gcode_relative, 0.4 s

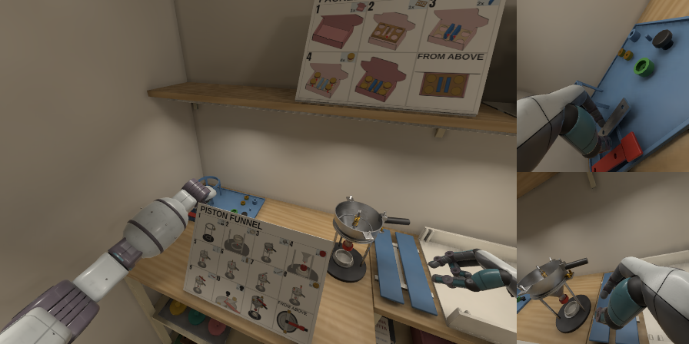R 518 -446 175, 27 71 -65, 93 -36 0, 10, tips 21 37 153, 23 80 154, 8 54 93. L 856 357 38, 16 45 -88, -97 25 -5, 10, tips 21 -36 153, 23 -78 155, 9 -54 86. Base. Camera 139 9 696, 85 9 -52, 10 -99 0

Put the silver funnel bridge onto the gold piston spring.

T1 G91 G1 X0.0 Y0.0 Z0.0 A0.0 B0.0 C0.0 S10.1
T2 G91 G1 X-6.0 Y-11.5 Z17.5 A0.0 B0.0 C0.0 S0.0
